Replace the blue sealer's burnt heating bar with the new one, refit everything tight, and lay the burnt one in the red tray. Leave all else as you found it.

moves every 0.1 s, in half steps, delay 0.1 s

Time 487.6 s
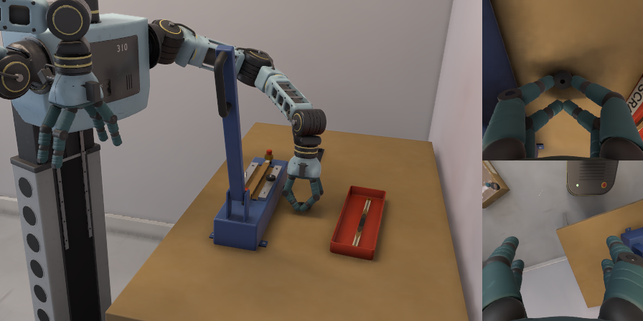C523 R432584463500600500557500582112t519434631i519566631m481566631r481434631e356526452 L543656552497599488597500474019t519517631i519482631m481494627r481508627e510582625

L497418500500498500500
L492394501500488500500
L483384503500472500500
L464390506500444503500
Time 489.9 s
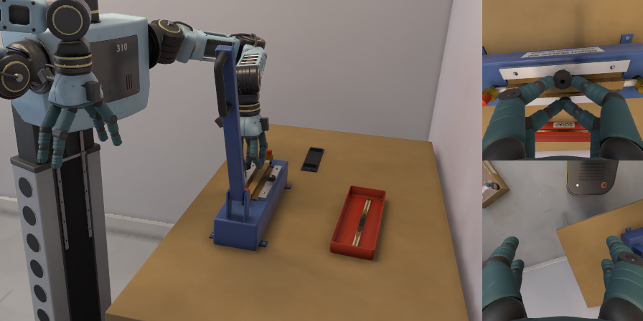C523 R432584463500600500557500582112t519434631i519566631m481566631r481434631e356526452 L511631560512599496534500594019t519517631i519482631m481494627r481508627e506573638

L500510500
L499510502
L497512500
L497512500
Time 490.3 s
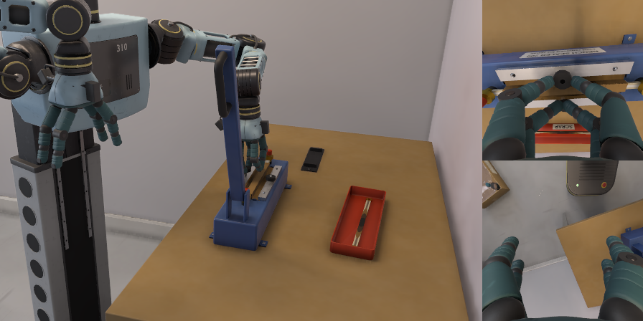C523 R432584463500600500557500582112t519434631i519566631m481566631r481434631e356526452 L511633560512599496534500594019t519517631i519482631m481494627r481508627e506574638

L497512500
L499510502
L499510502
hold
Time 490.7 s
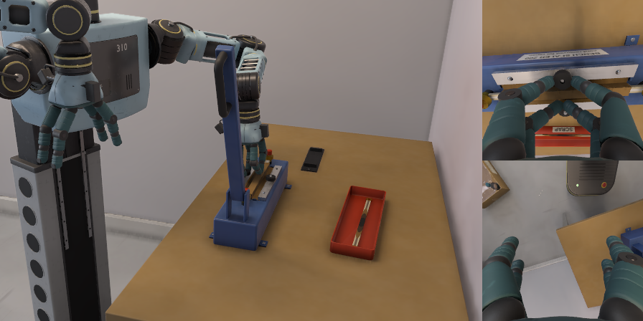C523 R432584463500600500557500582112t519434631i519566631m481566631r481434631e356526452 L511635560512599496534500594019t519517631i519482631m481494627r481508627e506575638

hold
hold
L496500495500548500500
L491500489500594500500
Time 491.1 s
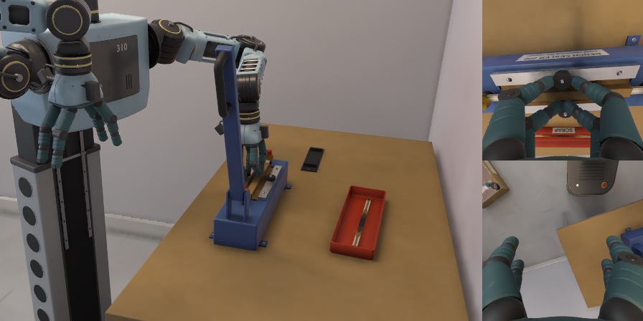C523 R432584463500600500557500582112t519434631i519566631m481566631r481434631e356526452 L511636559512599496535500594019t519517631i519482631m481494627r481508627e506575638

L487500488500628500500
L484500488500636500500
L480500493500638500500e500488503
L481500496501638498500
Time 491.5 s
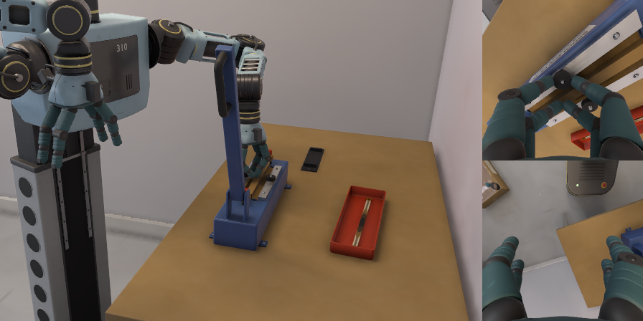C523 R432584463500600500557500582112t519434631i519566631m481566631r481434631e356526452 L509636557505599489589500546019t519517630i519482631m481494627r481508627e505574639

L480500500498638499500
L479500505500638500500
L480500510500638500500
L483500513500638500500
